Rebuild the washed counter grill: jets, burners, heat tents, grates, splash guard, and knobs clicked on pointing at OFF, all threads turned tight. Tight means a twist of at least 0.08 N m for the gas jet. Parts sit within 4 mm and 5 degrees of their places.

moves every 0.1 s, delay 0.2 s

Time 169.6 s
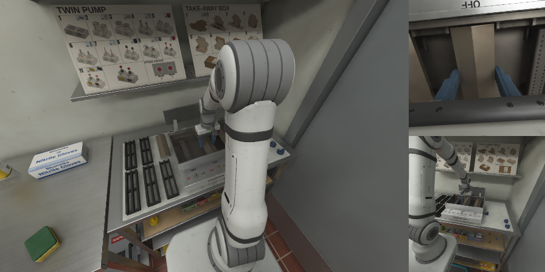C543 R505636377499600500407500463058e516520305

hold
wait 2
R499495500
R497485500
R489477500
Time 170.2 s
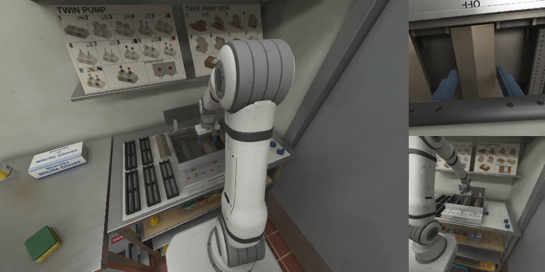C543 R505636377499600500407500463065e516520304

R478475499501500499500
R463479499502500499505
R450482500503500499500
R441486500503500499500
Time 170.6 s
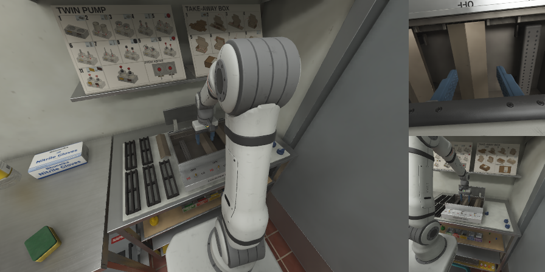C543 R499627377500600501407501463065e515519300

R435490500503500500500
R433495501503500500500
R433498502503500500500
R434503504
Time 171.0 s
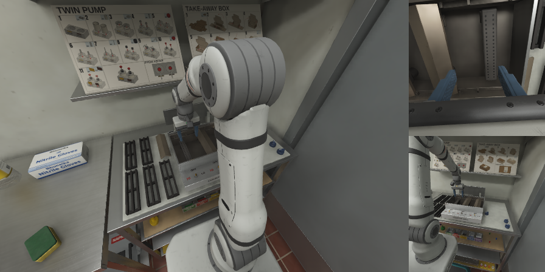C543 R475622377502600505407503463070e507520301

R436508506502500501500
R443516509502500502500
R453523513
R466530519500500502500
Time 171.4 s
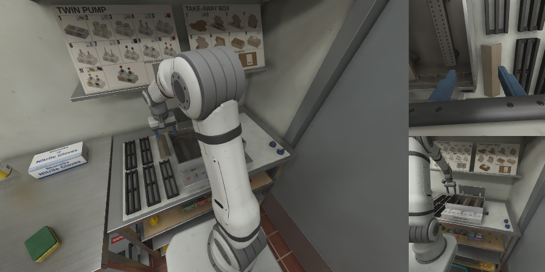C543 R449624380502600508407505464070e495525308

R478535526499500502500
R489535531497500502500
R499531532495500501500
R505524529494500500500
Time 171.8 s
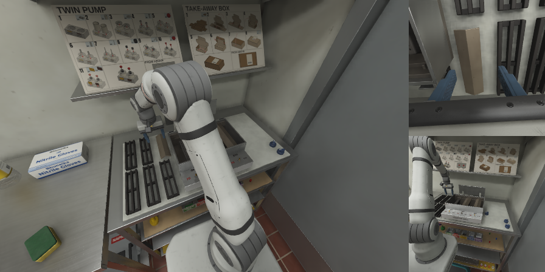C543 R437636388500600508407503464070e485535321

R507517523495500500500
R506510514497500500500
R503504506
hold
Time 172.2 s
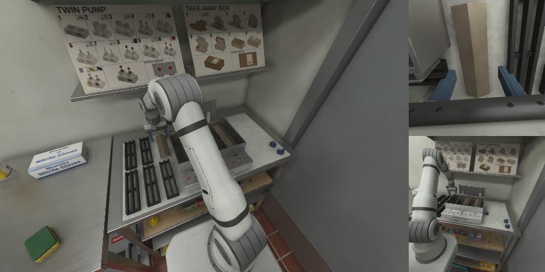C543 R438645399500600500407500464070e483543331

hold
hold
R499508501
R498516501
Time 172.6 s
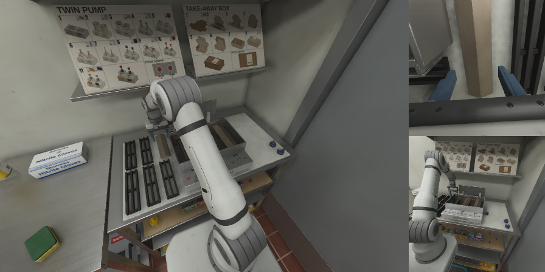C543 R439645400500600500407500464070e483543331

R498522501
R499520500
R500517500
R500513500
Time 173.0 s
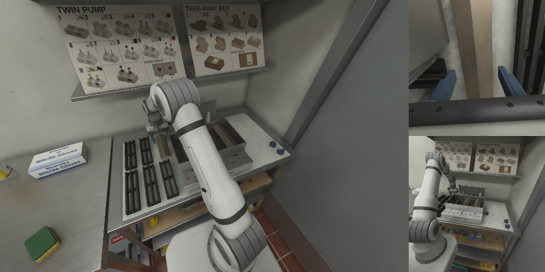C543 R438651400500600500407500464070e481546333

R500508500
R500504500
hold
hold
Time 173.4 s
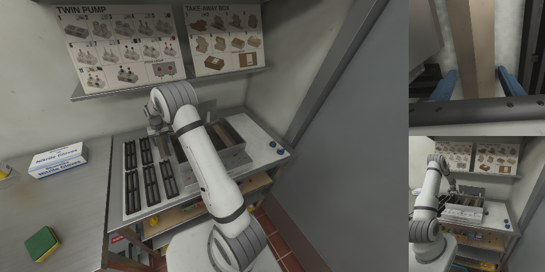C543 R438656400500600500407500464070e480548335

R500500500500500500460
R500500500500500500460
R500500500500500500460
R500500500500500500460
R500500500500500500460
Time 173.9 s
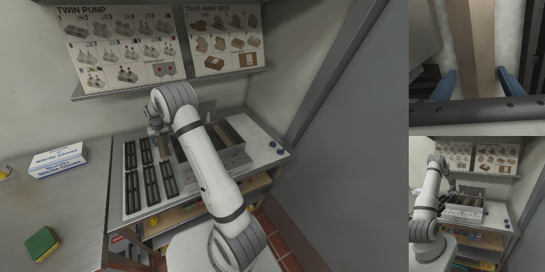C543 R438656400500600500407500464063e480548335

R500500500500500500490
R500498500500500500490
R500491499500500500490
R499481496501500500500
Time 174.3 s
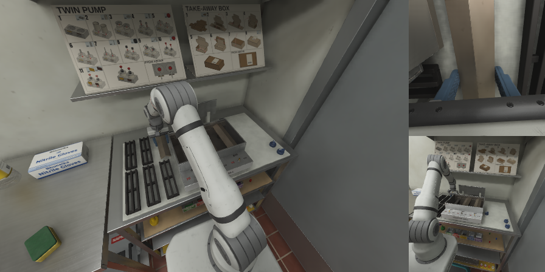C543 R438656400500600500407500464058e480548335

R498469489502500500500
R498460481503500500500
R501455473503500500500
R506453468503500500500
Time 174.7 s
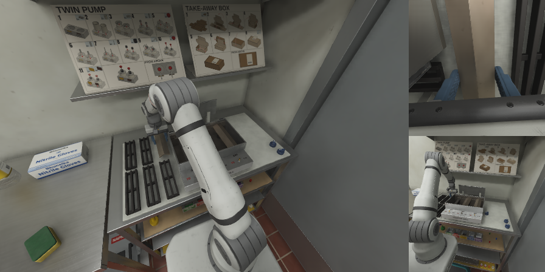C543 R437647396500600502407501464058e483542329

R514454467
R522456470499501500500
R532463476497501499500
R541472482496500499500
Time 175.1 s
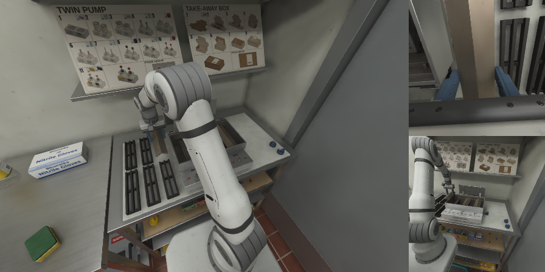C543 R442629384499600505407501464058e491529314

R550485487
R556495490497500500500
R553506493497500500500
R545512495
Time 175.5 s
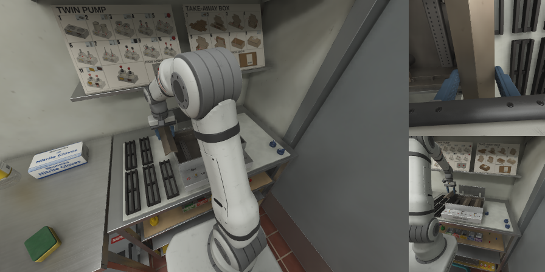C543 R460622377500600502407500464058e502522305

R532514498
R522512498
R512506499
hold
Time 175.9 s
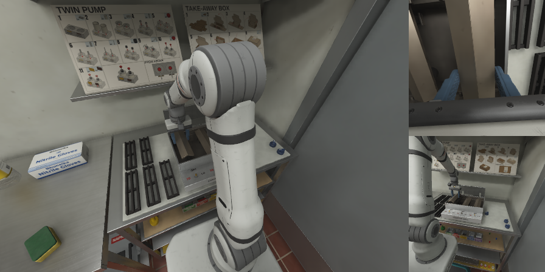C543 R474628376499600500407499464058e507521304

R500498500500499500500
R499498500
hold
hold
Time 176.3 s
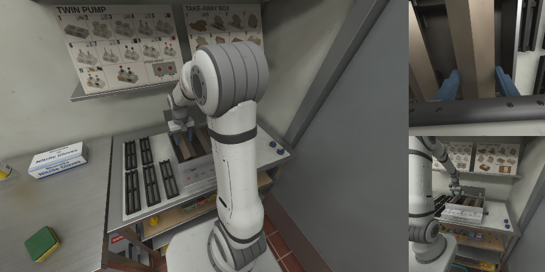C543 R475629376500600500407500463058e507521304

R500506500
R500513500
R500517500
R500514500
R501508499
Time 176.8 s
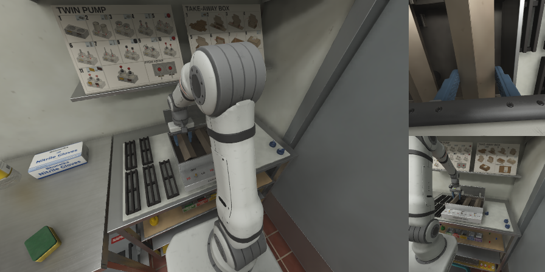C543 R475632376499600500407500463058e506522306

hold
hold
hold
R500500499500500500510
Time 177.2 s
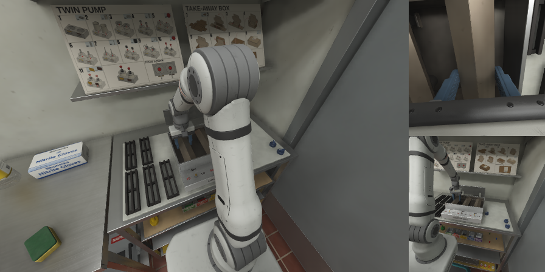C543 R475636376500600500407500463058e506523308

R500500499500500500507
hold
R500500500
R499494500
R498484498
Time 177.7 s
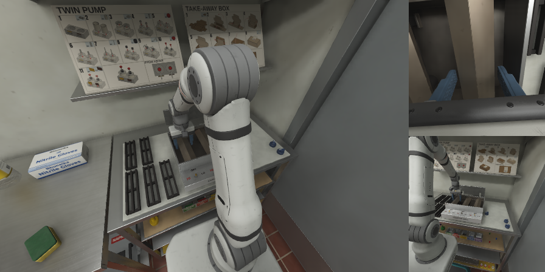C543 R475636376500600500407500463065e506523308

R494476494
R488473487
R477476479500500500460
R466482470500500500460
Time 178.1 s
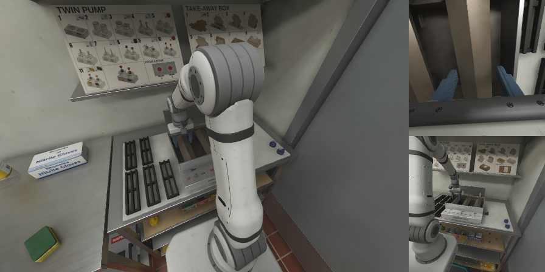C543 R473629374500600500407500463065e507521303

R459493463499500500460
R455505460499500500460
R455518459499500500468
R457528458500500500500
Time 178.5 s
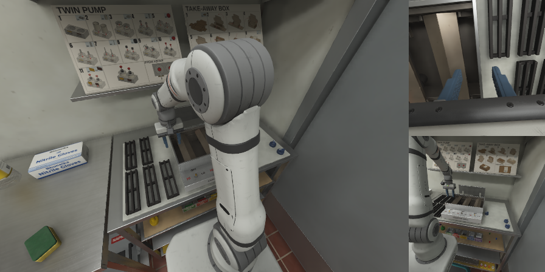C543 R460624363500600500407500463040e504519296

R462534461
R469535466
R476530474
R482523481
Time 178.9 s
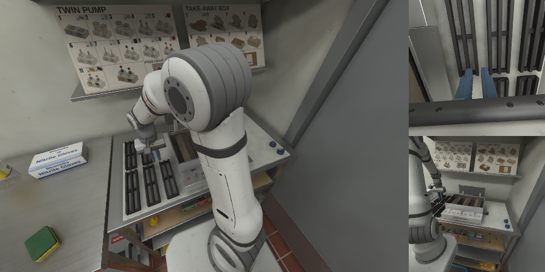C543 R443634347501600500407501463013e496521296

R489515488
R495507494
hold
hold
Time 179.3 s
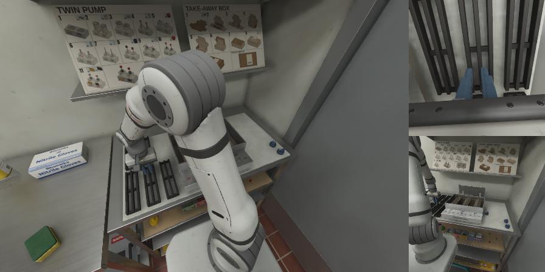C543 R437643340500600500407500463013e491523297

hold
R500509499
R500517497
R500524497
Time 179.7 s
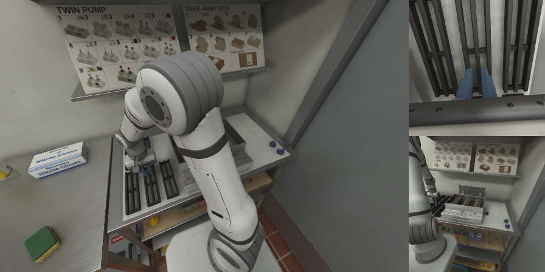C543 R436644340500600500407500463013e490523298

R500523499
R500520500
R500516500
R500509500
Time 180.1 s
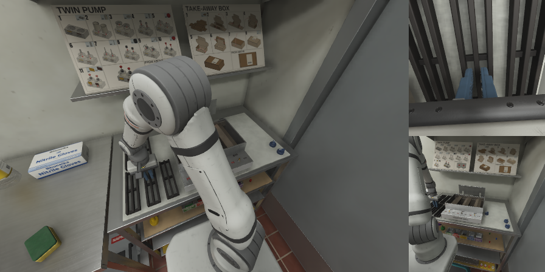C543 R436653339500600500407500463013e486526301

R500504500500500500487
R500501500
hold
hold
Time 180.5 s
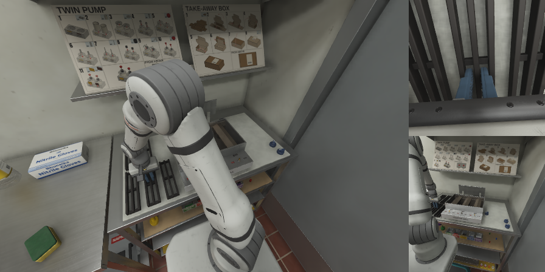C543 R436655339500600500407500463010e484527302

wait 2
R501498500
R502491501
R503482503
R507469508
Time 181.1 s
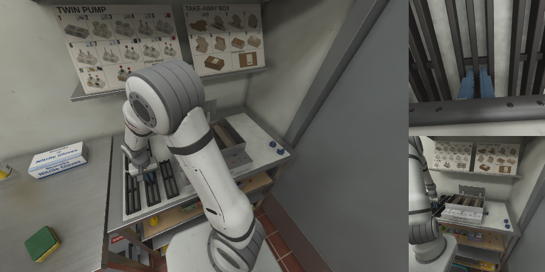C543 R437655339500600500407500463009e485527301

R512459515
R520454524
R525453531499500499500
R530455535
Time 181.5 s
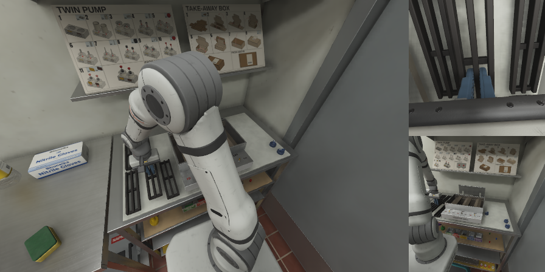C543 R441641345500600500407500463009e494522298

R532459538499501499500
R534467538
R534475537
R532484534500500500500
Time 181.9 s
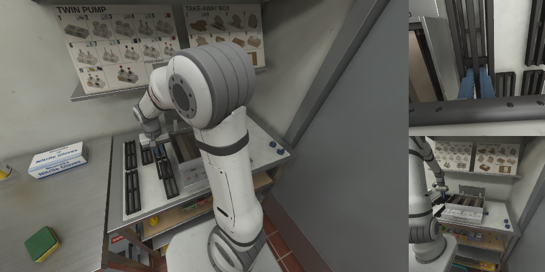C543 R454626359501600498407500464009e502520297

R530490531
R525495525501500500500
R518497519501500501500
R510498510
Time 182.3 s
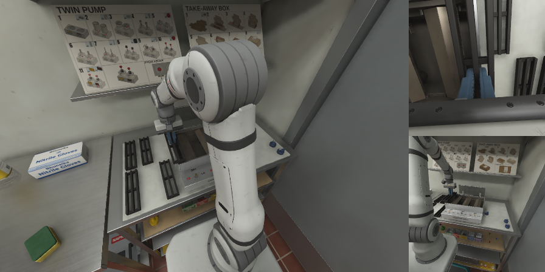C543 R466622371500600499407500463009e506520300

R504498503500500500500
hold
hold
hold
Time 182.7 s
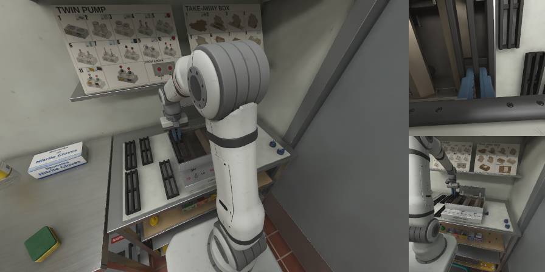C543 R468622374500600500407500463009e507520301

R501503500
R502508500
R502512500
R501511500
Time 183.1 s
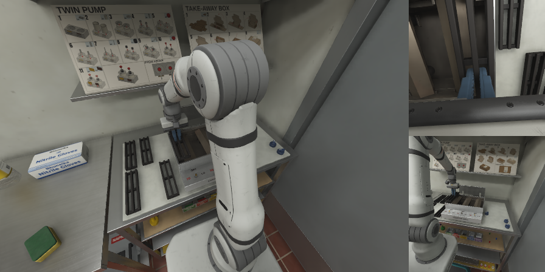C543 R468624374500600500407500463009e506521302

R499508499
R497504498
hold
hold
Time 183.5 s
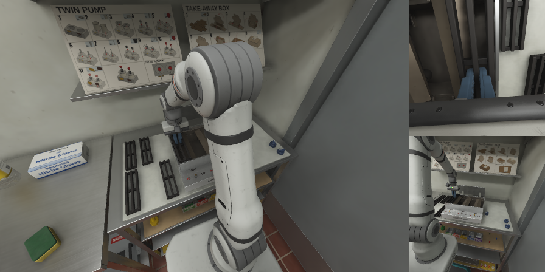C543 R468628374500600500407500463009e505521304

hold
R500500500500500500510
R500500500500500500504
R500498500
R500489500
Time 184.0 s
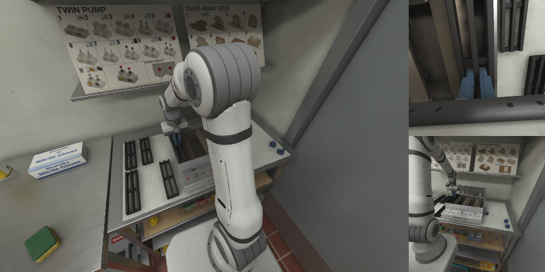C543 R468629374500600500407500463009e505522304

R499480499
R494475494
R487480488
R476492479
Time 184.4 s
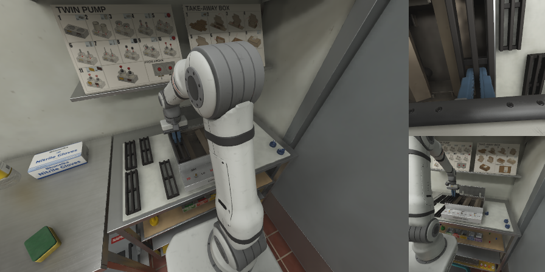C543 R467623373500600500407500463013e506520301

R466502471
R458511463
R453518459
R451524457
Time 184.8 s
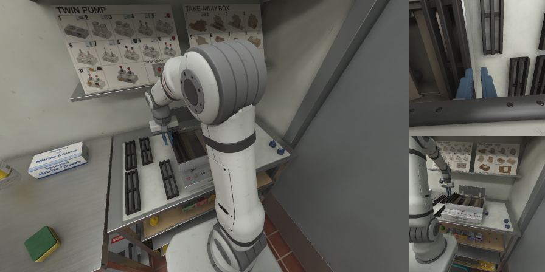C543 R455622363500600500407500463013e503520298

R451527457
R451528457
R452528459
R457526463
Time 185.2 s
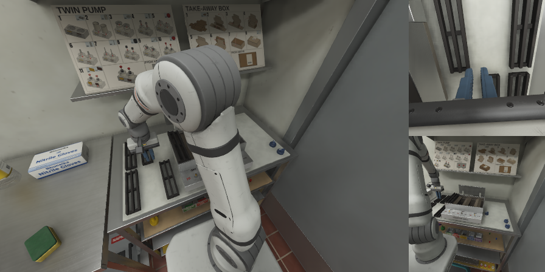C543 R435632346500600500407500463013e493522297

R464522468
R472517476
R480512483
R489507491
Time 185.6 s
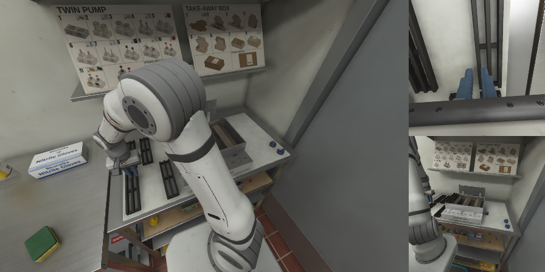C543 R421640335500600500407500463013e485525296

hold
hold
hold
hold
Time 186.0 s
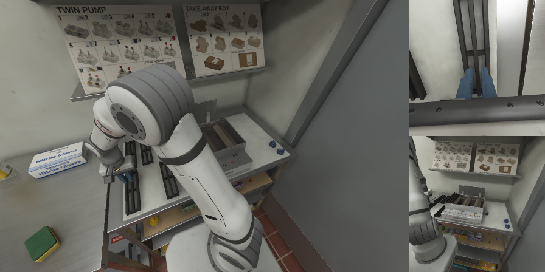C543 R417643331500600500407500463013e480527296

R500508501
R500517501
R500524501
R500523500
R501520500
